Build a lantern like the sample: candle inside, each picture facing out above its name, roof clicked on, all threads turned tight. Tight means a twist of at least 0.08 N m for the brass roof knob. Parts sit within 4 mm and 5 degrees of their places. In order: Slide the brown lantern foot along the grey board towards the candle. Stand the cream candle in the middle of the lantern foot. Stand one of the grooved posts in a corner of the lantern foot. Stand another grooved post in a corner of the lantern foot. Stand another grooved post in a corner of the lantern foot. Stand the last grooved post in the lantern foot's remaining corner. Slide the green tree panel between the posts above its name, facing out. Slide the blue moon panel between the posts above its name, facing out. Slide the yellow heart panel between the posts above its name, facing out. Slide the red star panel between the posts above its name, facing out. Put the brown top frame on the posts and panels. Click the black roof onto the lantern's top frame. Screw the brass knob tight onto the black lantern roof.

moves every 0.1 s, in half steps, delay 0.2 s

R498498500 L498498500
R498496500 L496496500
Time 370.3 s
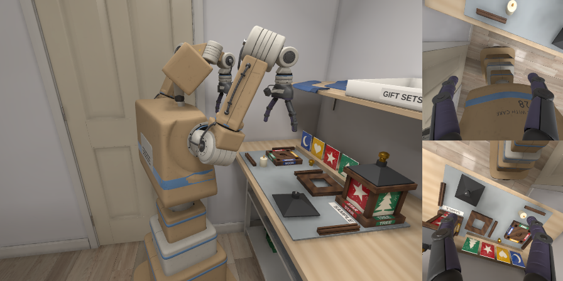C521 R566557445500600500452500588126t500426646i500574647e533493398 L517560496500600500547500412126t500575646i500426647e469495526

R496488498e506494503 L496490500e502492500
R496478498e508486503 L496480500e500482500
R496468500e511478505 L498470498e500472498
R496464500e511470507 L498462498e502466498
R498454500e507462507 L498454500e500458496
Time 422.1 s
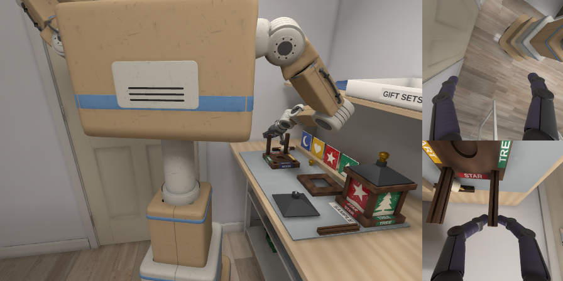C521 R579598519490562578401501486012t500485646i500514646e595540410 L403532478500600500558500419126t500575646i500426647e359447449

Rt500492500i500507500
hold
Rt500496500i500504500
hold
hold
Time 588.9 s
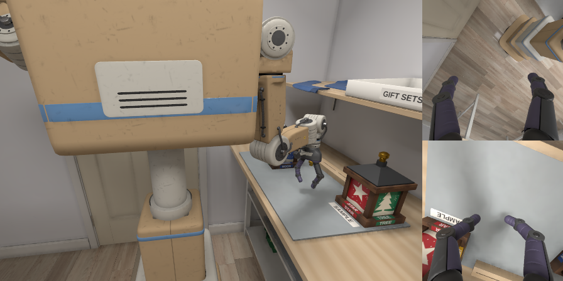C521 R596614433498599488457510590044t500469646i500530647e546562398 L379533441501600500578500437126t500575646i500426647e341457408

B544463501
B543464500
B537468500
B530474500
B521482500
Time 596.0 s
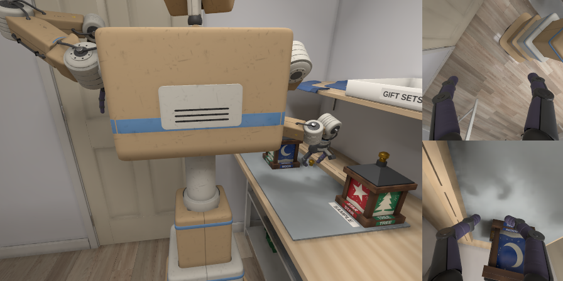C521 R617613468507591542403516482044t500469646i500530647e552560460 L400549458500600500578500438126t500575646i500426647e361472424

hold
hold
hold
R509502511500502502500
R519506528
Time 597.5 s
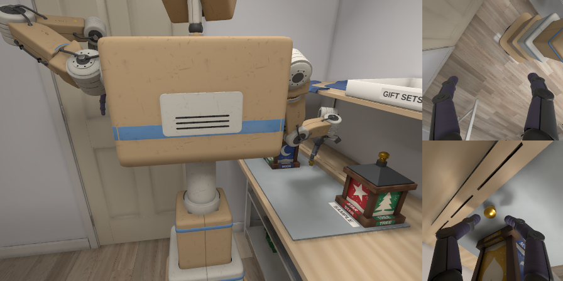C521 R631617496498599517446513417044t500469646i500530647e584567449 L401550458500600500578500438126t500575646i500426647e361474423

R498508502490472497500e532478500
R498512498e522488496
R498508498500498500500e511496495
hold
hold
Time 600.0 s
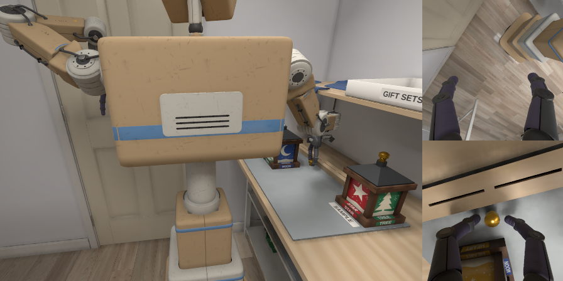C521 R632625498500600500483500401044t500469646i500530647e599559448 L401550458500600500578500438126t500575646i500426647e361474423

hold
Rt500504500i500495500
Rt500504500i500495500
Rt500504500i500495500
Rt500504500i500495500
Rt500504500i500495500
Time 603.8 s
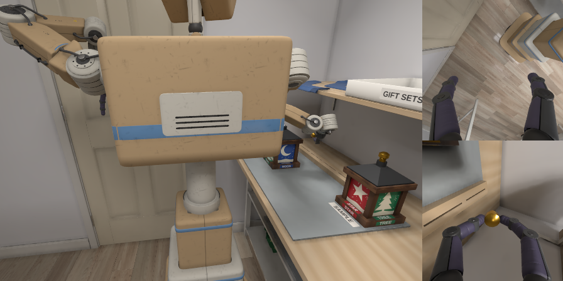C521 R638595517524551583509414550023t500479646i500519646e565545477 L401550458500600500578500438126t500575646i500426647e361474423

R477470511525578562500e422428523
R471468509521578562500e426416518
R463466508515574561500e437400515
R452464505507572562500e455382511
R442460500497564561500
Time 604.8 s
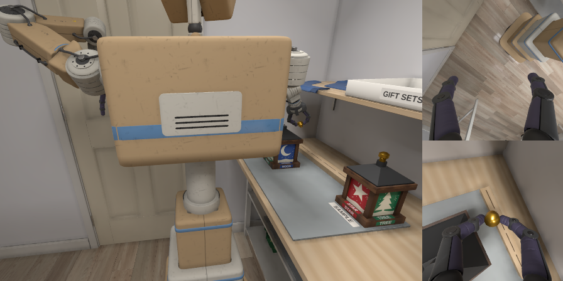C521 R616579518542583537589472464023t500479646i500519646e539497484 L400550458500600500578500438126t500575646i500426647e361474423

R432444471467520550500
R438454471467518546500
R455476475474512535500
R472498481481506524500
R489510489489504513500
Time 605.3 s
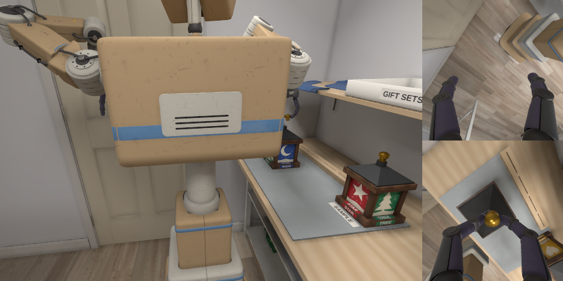C521 R598567512511599509587495452023t500479646i500519646e548475480 L400550458500600500578500438126t500575646i500426647e361474423

R498514496
hold
hold
hold
hold
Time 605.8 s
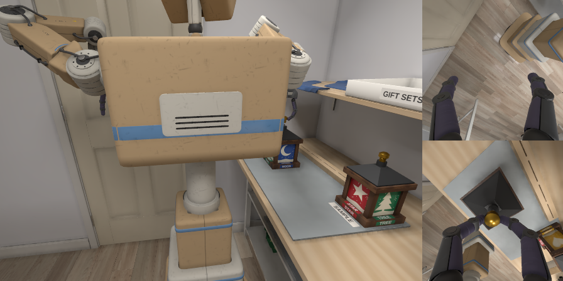C521 R594569509500600499586500449023t500479646i500519646e554475480 L401550458500600500578500438126t500575646i500426647e361475423

hold
R502500498
R504500498
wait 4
R500500496t500511496i500485495
R499504494
R501506494
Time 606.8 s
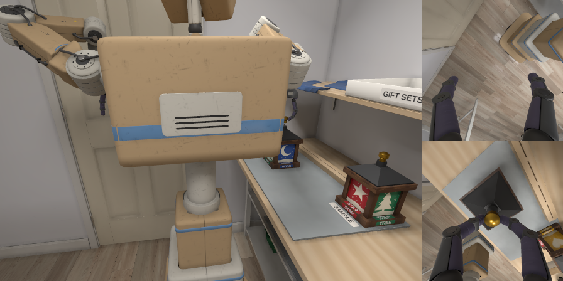C521 R594569509500600499586500449023t500479646i500519646e554475480 L401550458500600500578500438126t500575646i500426647e361474423

R502508496
R502508498502500500500
R500508498
R500508498
R500508496
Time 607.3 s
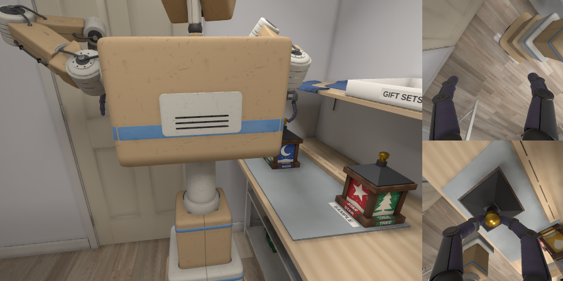C521 R594572509500600500586500449023t500479646i500519646e554476481 L401550458500600500578500438126t500575646i500426647e361474423

R500508496
hold
R502496498
R502496498
hold
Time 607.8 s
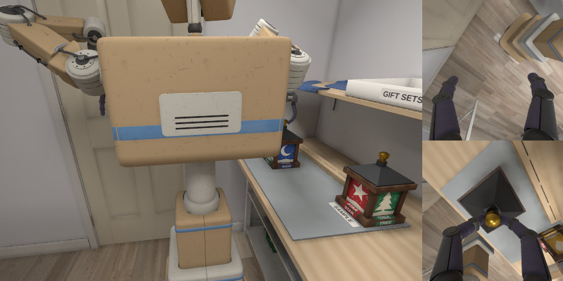C521 R594573509500600500586500449023t500479645i500519646e554478482 L400550458500600500578500438126t500575646i500426647e361474423

hold
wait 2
R500498498500512500500t500516493i500476490
R500498498500532500500t500520491i500470486
R502498498500562500500t500521491
R502498496500588502500i500469485
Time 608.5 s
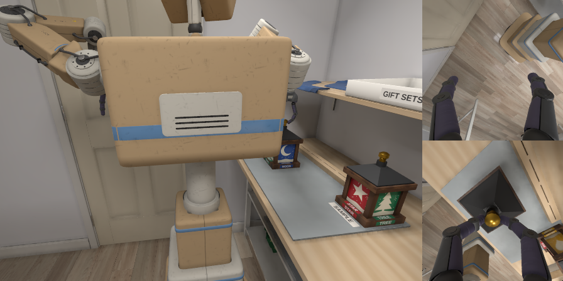C521 R594573509500600500585500447023t500479645i500519646e554477481 L401550458500600500578500438126t500575646i500426647e361474423

R502498496500604502500
R502498498500604500500
R500498498500606500500e515480490
R500498498500606500500
R502498498500606500500e510492497
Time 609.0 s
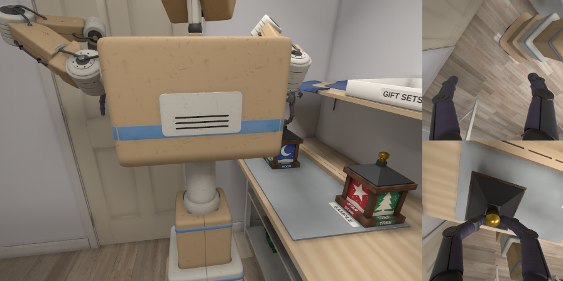C521 R594573509499600500526500403022t500480645i500519646e556474480 L401550458500600500578500438126t500575646i500426647e361474423

R502498498500604500500
R502498498500606500500e498504502
R500498498500606500500
R500498498500606500500e496506502
R500498498502604500500
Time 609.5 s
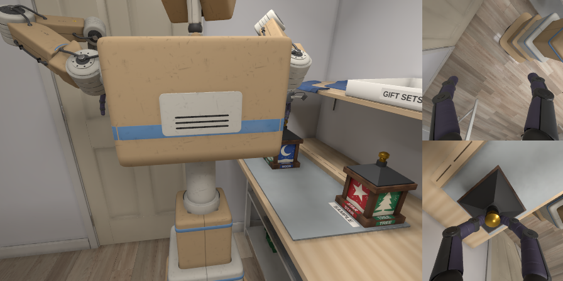C521 R594573509500600500438500422022t500480645i500519646e558471479 L401550458500600500578500438126t500575646i500426647e361474423

R502498498500606500500e498504502
R500498496500604500500
R500498498500606500500e498504502
R500498498500606500500e500504502
R502498498500606500500e500504502
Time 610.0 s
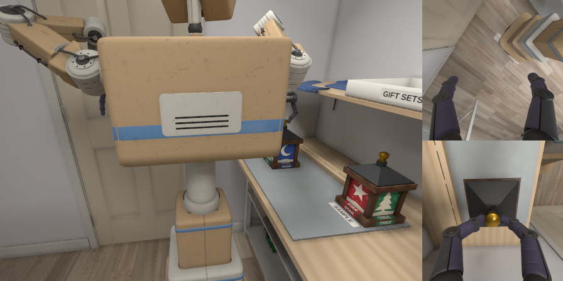C521 R594573509500600500400500504022t500480645i500519646e558471479 L401550458500600500578500438126t500575646i500426647e361474423

R502498498502606500500
R502498498502606500500
R500498496500598502500
R500498496500564502500
R500496498500526500500
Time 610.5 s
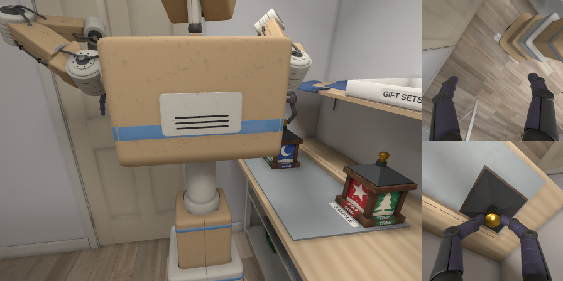C521 R594573509501600500437500578022t500480645i500519646e559470478 L401550458500600500578500438126t500575646i500426647e361475423

hold
hold
hold
hold
hold
hold
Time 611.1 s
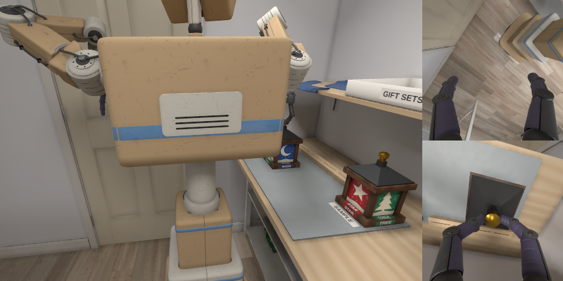C521 R594573509500600500470500595022t500480645i500519646e560469477 L401550458500600500578500438126t500575646i500426647e361475423

hold
Rt500511496i500484494
R500496496500498500500t500501500i500499500
R500496496500490500500t500498500i500502500
R500498498500474500500t500496500i500503500
R500498498500440500500
R500498498500410500500
R502498498500394500500i500502500
R502498498500390500500i500502500
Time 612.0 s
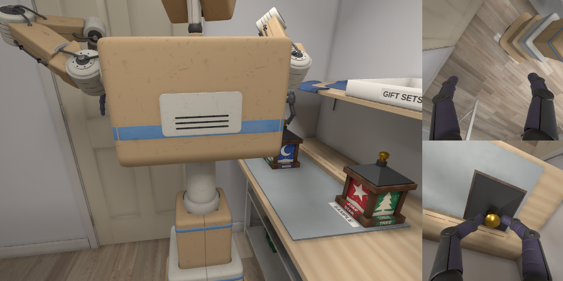C521 R594573509500600500451500587030t500476646i500522647e559470478 L401550458500600500578500438126t500575646i500426647e361475423

R502498498500390500500i500502500
R502498498500386500500
R500498496500386500500t500499501
R500498496500390500500
R500498496500388500500
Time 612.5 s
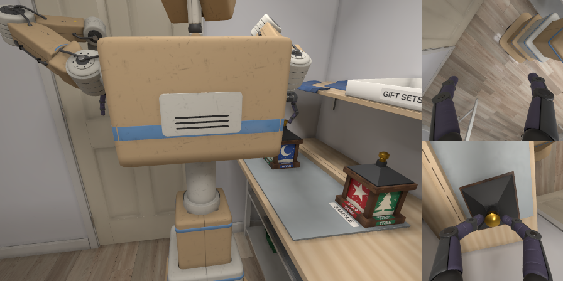C521 R594573509500600500402500519032t500475645i500524647e555475480 L401550458500600500578500438126t500575646i500426647e361475423

R502498498500390500500
R502498498500388500500
R502498498500390500500
R500498498500388500500
R500498498500390500500e496514504
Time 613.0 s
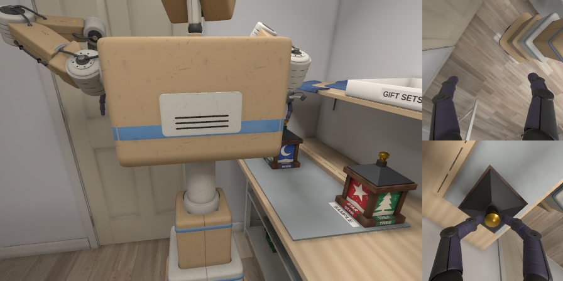C521 R594573509500600500438500422034t500474646i500525647e552480483 L400550458500600500578500438126t500575646i500426647e361475423

R500498496500390500500e502504502
R502496498500388500500
R502498498500390500500e504502502
R502498498500388500500e504498500
R502498498500388502500
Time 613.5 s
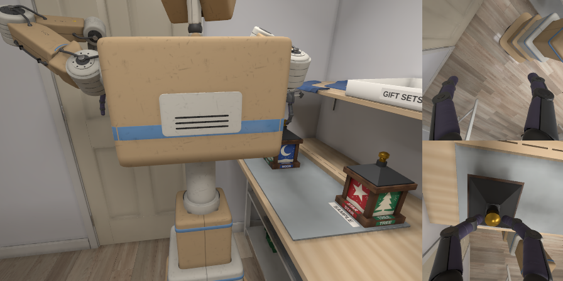C521 R594573509500600500531500405034t500474646i500525647e551483484 L400550458500600500578500438126t500575646i500426647e361474423

R502498498500390500500e502500500
R500498498500390500500
R500496496500390500500e500498500
R500498496500388500500
R500498498500390502500e504496500
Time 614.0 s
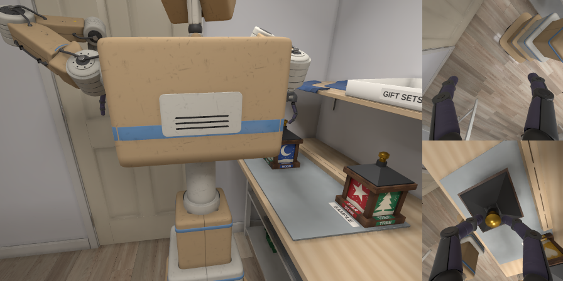C521 R594573509500600500593500464034t500474646i500525647e551483483 L401550458500600500578500438126t500575646i500426647e361475423

R500498498500388500500
R502498498500396500500e502500500
R502498498500432500500
R502498498500474502500
hold
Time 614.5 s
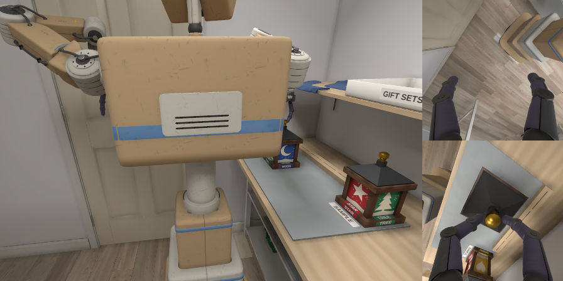C521 R594573509500600500581500558034t500474646i500525647e550484484 L401550458500600500578500438126t500575646i500426647e361474423

R500498496500500500500
hold
hold
Rt500506500i500495500
hold
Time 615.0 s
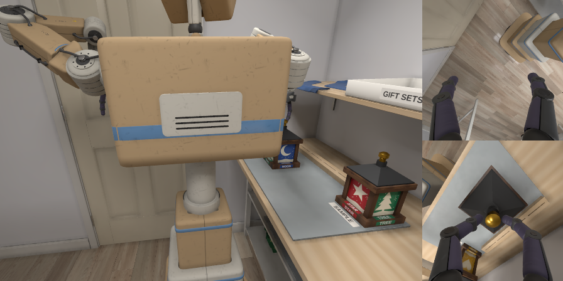C521 R594573509500600500568500573034t500474646i500525647e551484484 L401550458500600500578500438126t500575646i500426647e361475423

R502498498500502500500t500506500i500495500
R502498498500508500500t500502500i500499500
R500498498500524500500t500509497i500487496
R500498498502544500500t500517493i500476490
R502498498502574500500t500522489i500468484
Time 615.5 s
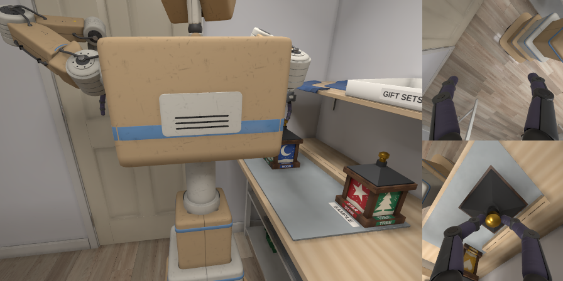C521 R594573509500600499570500572026t500479647i500522647e551484484 L400550458500600500578500438126t500575646i500426647e361475423

R502498498500600500500t500521490i500469485e513478494
R502496496500614500500t500521491i500468485
R500496496500618500500t500521491
R502496496500616500500
R500496498500614500500
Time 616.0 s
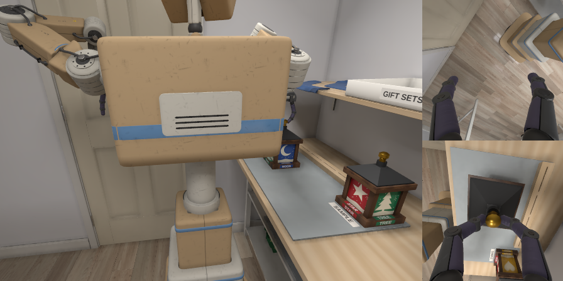C521 R594573509500600500599500511022t500481646i500520646e552480482 L401550458500600500578500438126t500575646i500426647e361474423

R500496498502614500500e517478490
R500496498502614500500
R502496498500618500500
R502496498500616500500
R500496498500616500500
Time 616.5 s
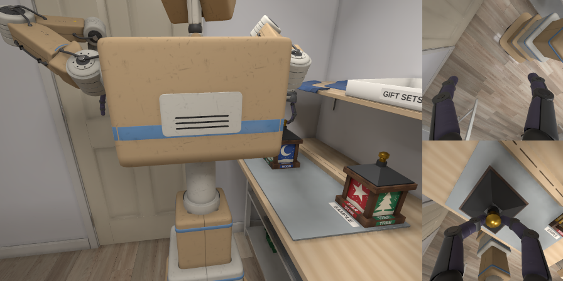C521 R594574509500600500568500427022t500481646i500520646e555474480 L401550458500600500578500438126t500575646i500426647e361475423

R500496496502616500500e508492497
R500496498502618500500e500502502
R500496498500618500500
R500498498500616502500e500504502
R500496498500616502500e498506502
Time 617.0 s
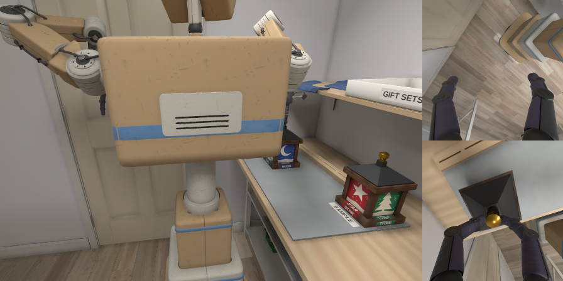C521 R594574509500600500472500404022t500481646i500520646e558471479 L401550458500600500578500438126t500575646i500426647e361474423

R500496496500618500500
R500496498500616500500e500500500
R500496498500618500500
R500498498500616500500e500506504
R500496496500618500500e498504502
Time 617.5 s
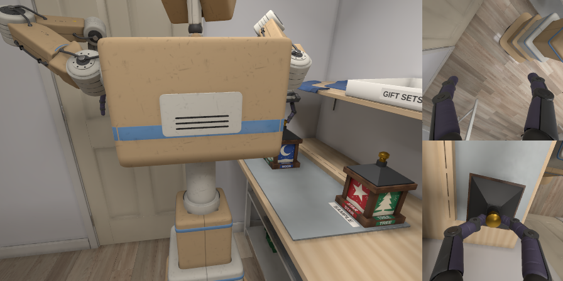C521 R594574509500600500401500485022t500481646i500520646e558471479 L401550458500600500578500438126t500575646i500426647e361475423

R502496496500618500500e498504502
R502496498500616500500
R502498498500608500500
R500496498502572500500
R500496498502530500500
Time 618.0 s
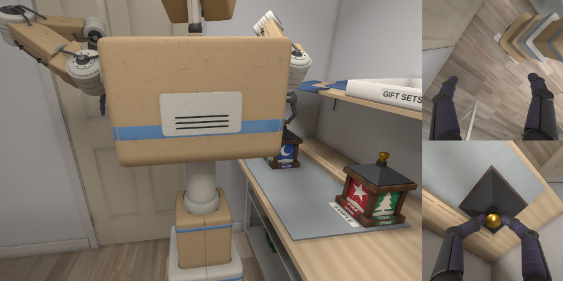C521 R594574509500600500436500577022t500481646i500520646e558471479 L401550458500600500578500438126t500575646i500426647e361474423

hold
hold
Rt500516494i500475490
R502496496500496500500t500506498i500491497
R502496496500488500500t500499500i500501500
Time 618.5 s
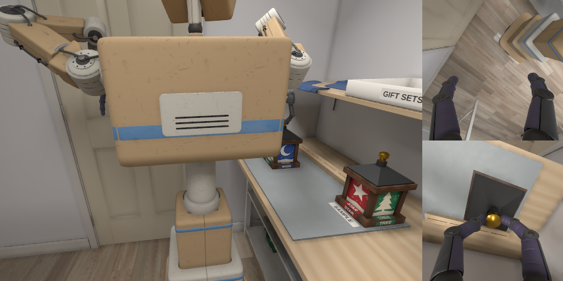C521 R594574509500600500464500593022t500481646i500520646e559470478 L401550458500600500578500438126t500575646i500426647e361474423

R500496498500474500500t500497500i500503500
R500498498500440500500t500496500i500504500
R500498498500410500500
R500498498500394500500i500501500
R500498498500388500500t500499500
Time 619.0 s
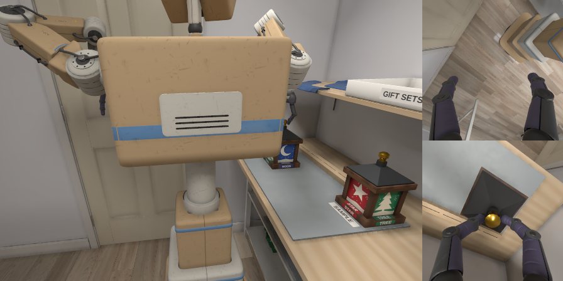C521 R594574509500600500444500583029t500477646i500523647e558471478 L401550458500600500578500438126t500575646i500426647e361474423

R502498498500386500500t500499500
R502498498500388500500t500499500
R502498498500390500500t500499500
R500498496500390500500
R500498496500390500500
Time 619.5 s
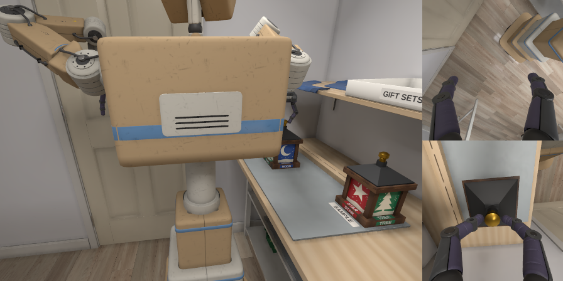C521 R594574509500600500400500501033t500475646i500525647e554476481 L401550458500600500578500438126t500575646i500426647e361474423

R500498498500388500500
R502498498500388500500i500501500
R502498498500390500500
R502498496500388500500e494516505
R500498496500388500500e498506502
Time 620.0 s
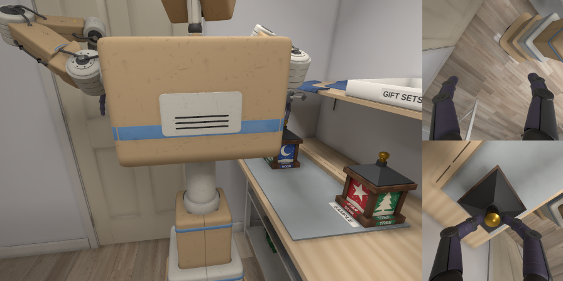C521 R594574509499600500452500412033t500475646i500525647e552481483 L400550458500600500578500438126t500575646i500426647e361474423

R502496498502388500500e502504502
R502498498502388500500e502498500
R502498498500390500500
R500496498500392500500e502504502
R500498498500390500500e502498500
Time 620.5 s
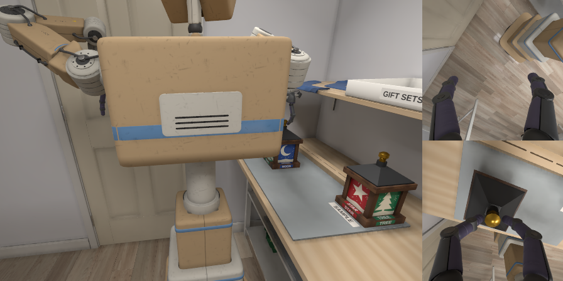C521 R594574509500600500548500412034t500475646i500525647e551483484 L401550458500600500578500438126t500575646i500426647e361474423

R500498498500390500500
R502498498500390500500e502500500
R502498498500390500500
R502498496500390500500e504498500
R500498496500388500500
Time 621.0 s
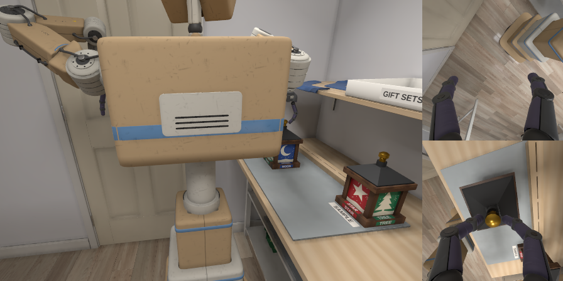C521 R594574509500600500600500490034t500475646i500526647e551484484 L400550458500600500578500438126t500575646i500426647e361474423

R500498496500388500500e502498500
R500498498500396500500e502498500
R502498498500432500500
R502498498500472500500
hold
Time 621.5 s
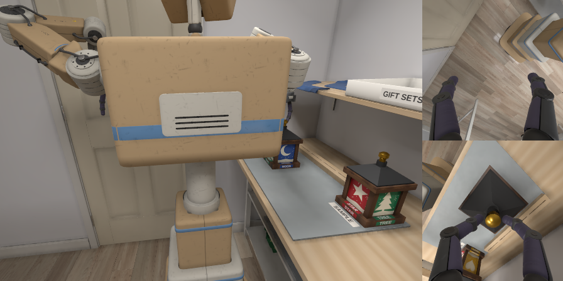C521 R594574509500600500566500575034t500475646i500526647e551483484 L400550458500600500578500438126t500575646i500426647e361474423

hold
Rt500505500i500495500
hold
R502496498500502500500t500505500i500495500
R502496498500508500500i500495500
R500498498500524500500t500508497i500489496
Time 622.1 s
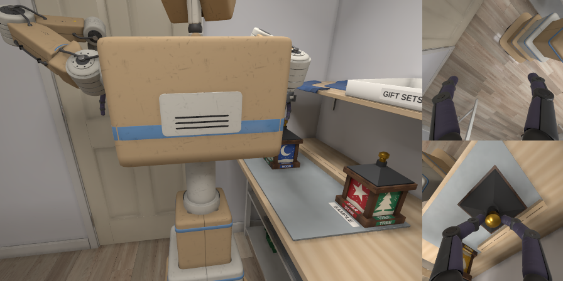C521 R594574509500600500562500578028t500478646i500522647e551484484 L400550458500600500578500438126t500575646i500426647e361474423

R500498498502542500500t500516494i500478491
R502498498502570500500t500522490i500469485
R502496498500594500500e511480495
R500496496500606502500t500522490i500469485
R500496496500608500500t500521491
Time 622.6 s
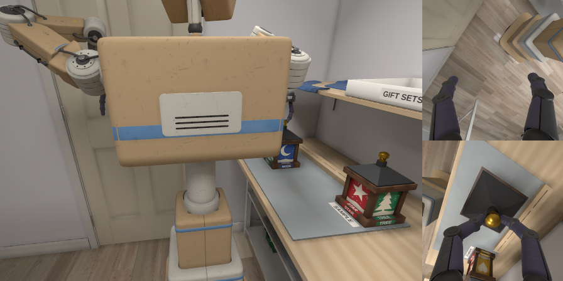C521 R594574509500600500587500548022t500481646i500520646e551483483 L401550458500600500578500438126t500575646i500426647e361474423

R502498496500610500500
R502496498500610500500e515480492
R500496498500612500500
R500496498500610500500
R500496498502608500500
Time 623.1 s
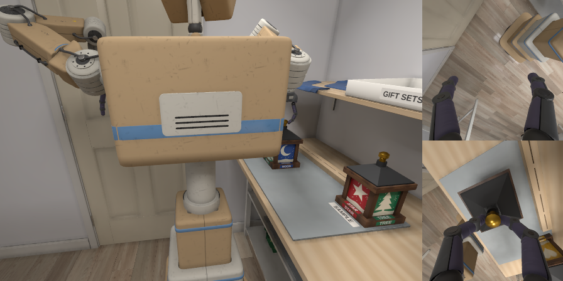C521 R594574509500600500590500456022t500481646i500520646e554477482 L400550458500600500578500438126t500575646i500426647e361474423

R500496498502608500500e517480490
R500496496500608500500
R502496496500610500500e510494497
R500496498500606500500
R500498498500608500500e500504502
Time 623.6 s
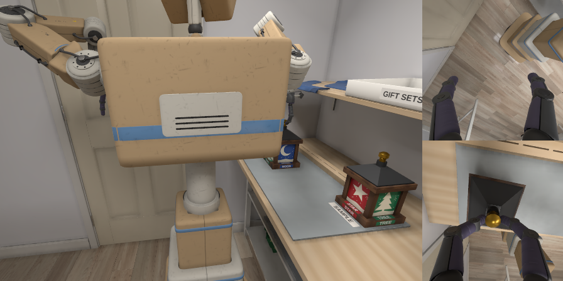C521 R594574509500600500514500401022t500481646i500520646e558472479 L401550458500600500578500438126t500575646i500426647e361475423

R500496498500610500500
R500496498500610500500e498502502
R500496498502610500500e496506504
R500496498502606500500
R500496498500608500500e502502502
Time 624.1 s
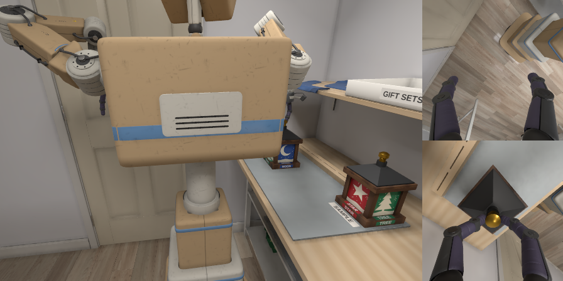C521 R594574509500600500426500433022t500481646i500520646e558471479 L401550458500600500578500438126t500575646i500426647e361475423

R502496496500610502500e502504502
R502498496500610500500e498508504
R500496498500608500500
R500496498500610500500e500502502
R500496498500608500500
